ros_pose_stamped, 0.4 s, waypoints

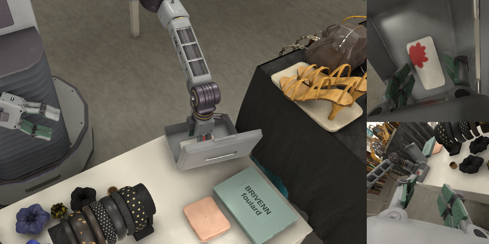R 393 79 214, 47 76 -45, 6 -54 -84, 60. L 564 516 33, 2 -1 -100, 96 -27 2, 78. Camera 1185 -17 1096, -52 38 -76, 54 84 6
right_pose: {position: {x: 0.3931, y: 0.0787, z: 0.2144}, orientation: {x: -0.848, y: 0.089, z: -0.226, w: 0.472}}
right_gripper: {position: 0.0598}
left_pose: {position: {x: 0.5643, y: 0.5161, z: 0.0333}, orientation: {x: 0.796, y: 0.605, z: 0.004, w: 0.007}}
left_gripper: {position: 0.0781}

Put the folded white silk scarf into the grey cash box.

right_pose: {position: {x: 0.3929, y: 0.0784, z: 0.2146}, orientation: {x: -0.847, y: 0.089, z: -0.227, w: 0.472}}
left_pose: {position: {x: 0.5529, y: 0.5205, z: 0.1107}, orientation: {x: 0.796, y: 0.605, z: 0.004, w: 0.007}}
left_gripper: {position: 0.0892}
